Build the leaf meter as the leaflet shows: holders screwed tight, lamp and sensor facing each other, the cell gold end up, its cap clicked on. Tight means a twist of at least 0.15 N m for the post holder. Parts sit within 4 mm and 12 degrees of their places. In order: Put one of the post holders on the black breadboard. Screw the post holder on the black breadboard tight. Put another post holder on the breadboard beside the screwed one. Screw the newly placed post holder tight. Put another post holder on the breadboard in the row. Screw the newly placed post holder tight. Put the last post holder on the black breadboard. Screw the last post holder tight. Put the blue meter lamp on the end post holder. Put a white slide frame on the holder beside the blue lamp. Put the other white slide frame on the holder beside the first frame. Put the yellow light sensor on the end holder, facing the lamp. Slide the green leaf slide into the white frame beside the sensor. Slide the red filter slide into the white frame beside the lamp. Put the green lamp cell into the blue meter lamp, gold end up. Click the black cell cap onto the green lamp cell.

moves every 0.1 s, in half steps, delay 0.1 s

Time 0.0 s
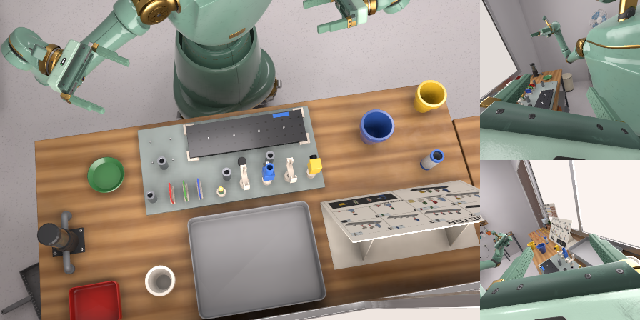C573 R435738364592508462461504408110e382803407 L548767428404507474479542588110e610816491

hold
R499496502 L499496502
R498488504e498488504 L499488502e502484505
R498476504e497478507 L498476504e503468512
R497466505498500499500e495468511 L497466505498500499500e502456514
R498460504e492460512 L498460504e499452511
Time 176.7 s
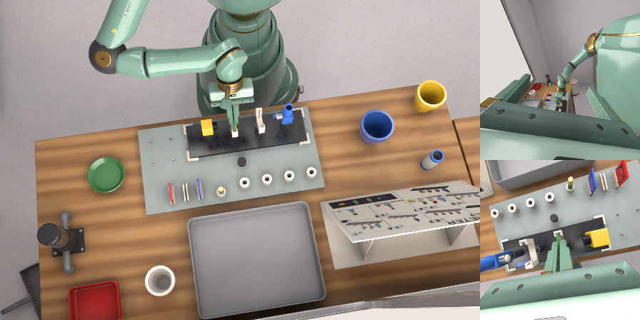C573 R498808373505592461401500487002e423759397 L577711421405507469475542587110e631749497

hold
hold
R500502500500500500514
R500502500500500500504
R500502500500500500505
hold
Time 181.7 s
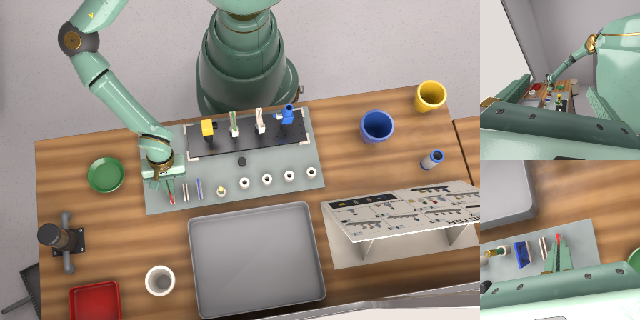C573 R454829329505592461401499485002e409746399 L577711421405507469475542587110e631749498

R500462500
R502440501
R505420504
R511406510
R520402514
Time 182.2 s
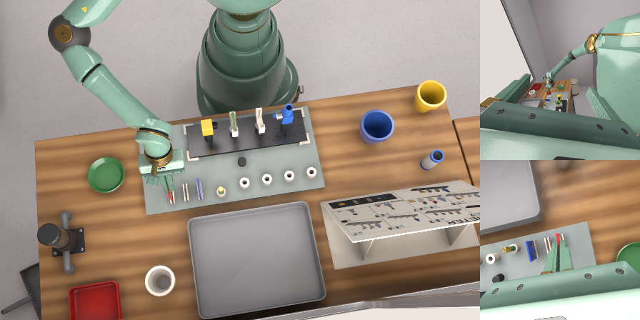C573 R454817329505592460401499485002e405737399 L576711421405507469475542587110e631749497

R533404524
R546414535
R560436546
R574458555
R582480561
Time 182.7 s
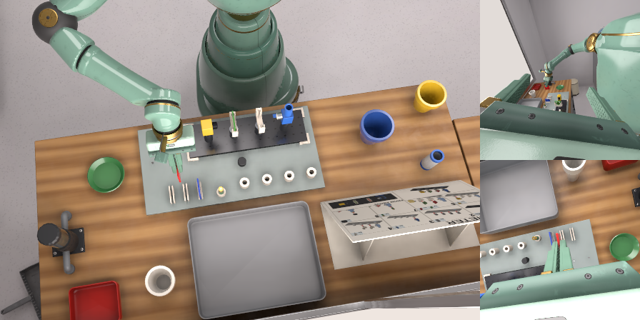C573 R467792338505592461401499485002e404728397 L576711421405507469475542587110e631749498

R586494562
R586498562
R586500562
R585500564
R583500563e574564480
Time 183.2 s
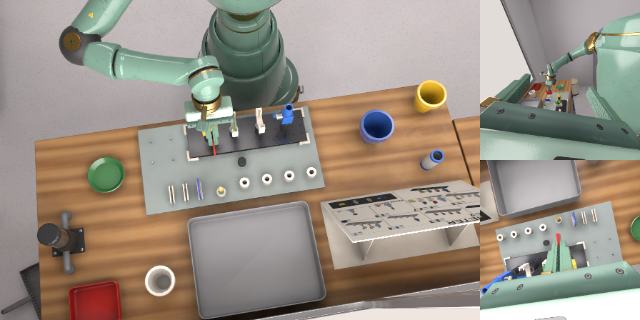C573 R490791355505592461401499485002e418746391 L576711421405507469475542587110e631749497

R583502563e581560483
R584506562e587552484
R578514559e585544489
R568524552e573540499
R546526535501500498500e548532507
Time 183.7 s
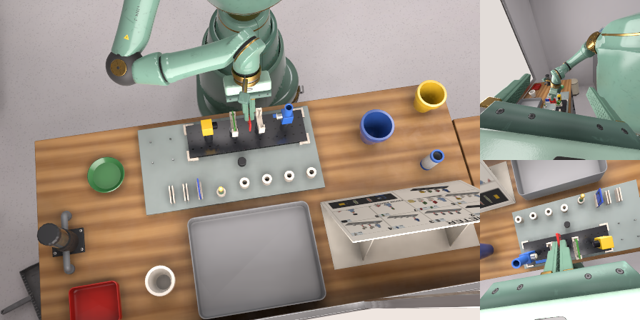C573 R512793372505592461401499485002e441760388 L577711421405507469475542587110e631749497

R521524517
R506516507
R501506503
R499504502
hold
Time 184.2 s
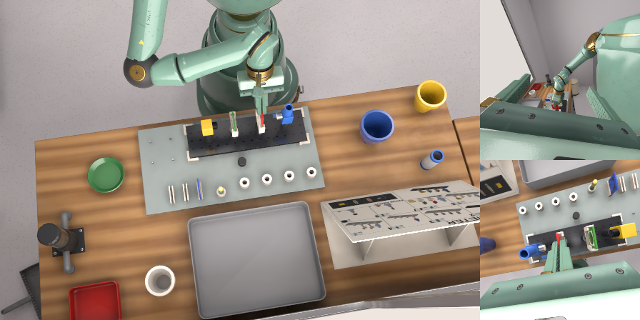C573 R517798376506592461401500485002e443763390 L576711421405507469475542587110e631749497

R500502500
hold
hold
hold
hold
R498508499502500501500
